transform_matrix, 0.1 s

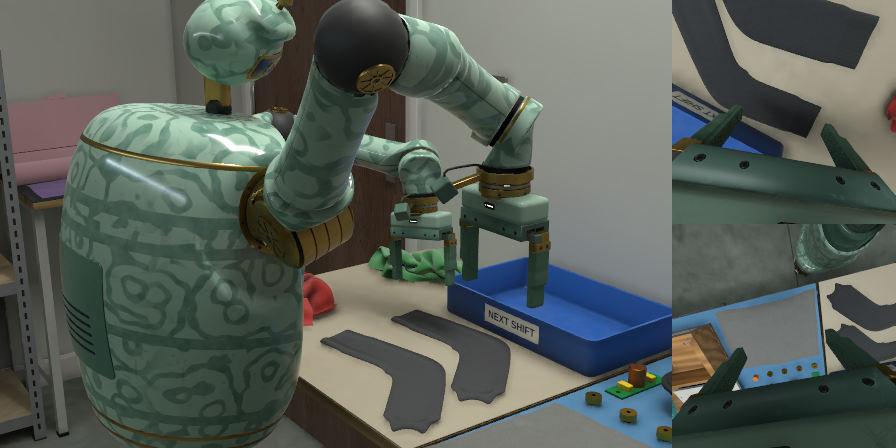R 284 -381 1082, 0 0 -100, 0 100 0, 110. L 527 88 906, -5 -14 -99, -28 95 -12, 110. Base. Camera -488 -1200 1491, 52 81 -28, 84 -54 -2
right matrix: -1.000 0.000 0.000 0.284 0.000 1.000 0.000 -0.381 0.000 0.000 -1.000 1.082; gripper: 0.110
left matrix: -0.958 -0.282 -0.053 0.527 -0.272 0.952 -0.141 0.088 0.090 -0.121 -0.989 0.906; gripper: 0.110
base: 0.000 0.000 0.000

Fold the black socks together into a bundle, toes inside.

right matrix: -1.000 0.000 0.000 0.284 0.000 1.000 -0.001 -0.381 0.000 -0.001 -1.000 1.083
left matrix: -0.977 -0.211 -0.020 0.536 -0.209 0.976 -0.063 0.106 0.032 -0.058 -0.998 0.898
